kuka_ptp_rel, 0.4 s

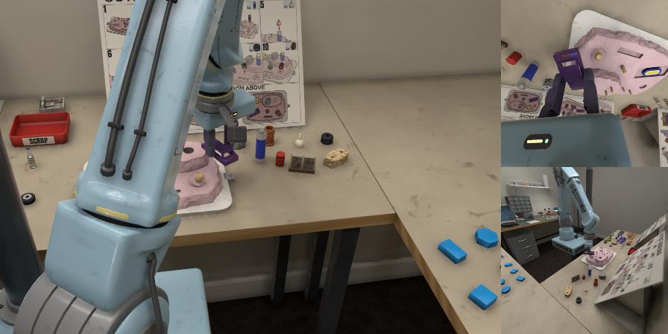R joints -50 30 23 117 -30 43 -45, 225 407 103, 0 0 -100, -87 -49 0, 29. Torso joints 506. Camera 134 -321 631, 17 77 -61, 98 -18 4

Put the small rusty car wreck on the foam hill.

PTP_REL {A1 0.24, A2 -0.58, A3 4.29, A4 2.25, A5 -2.63, A6 -0.50, A7 -8.68}
GRIP(23.5)
